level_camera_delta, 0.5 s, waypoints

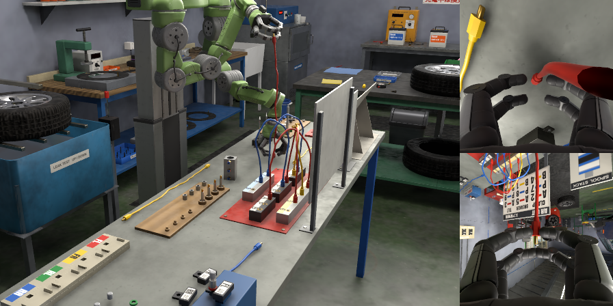R 179 193 1911, 50 46 -74, 82 1 57, 9, tips 19 -12 131, 18 12 131, -18 3 130, -18 -7 130. L 191 710 1971, 2 100 8, -99 3 -16, 27, tips 18 21 130, 18 -21 130, -18 -21 130, -18 21 130. Base. Camera 720, 0 34 94, 100 -1 0

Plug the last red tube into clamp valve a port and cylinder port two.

R500500500500500500491t499510493i499484490m500486490r500514492 L500500500500500500485t500493500i500509500m500509500r500491500 B500500500
